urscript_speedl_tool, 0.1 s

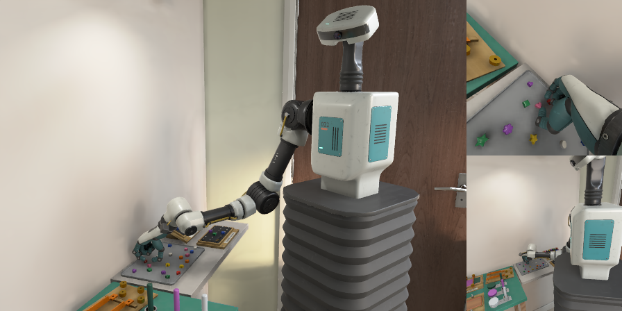R -297 606 1160, -4 100 0, -99 -4 14, 11, tips 17 29 107, 17 66 108, 7 44 74, -10 40 66, -21 39 60. Base. Camera 1445, 0 19 98, 100 0 0

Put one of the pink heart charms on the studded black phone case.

speedl(in_tool([0.012, 0.000, 0.010, 0.01, -0.02, -0.13]), a=5)
rq_move(225)
set_thumb([0.000, 0.000, 0.000])
set_index([0.000, 0.000, 0.000])
set_middle([0.000, 0.000, 0.000])
set_ring([0.000, 0.000, 0.000])
set_little([0.000, 0.000, 0.000])
set_base([0.000, 0.000, 0.00])
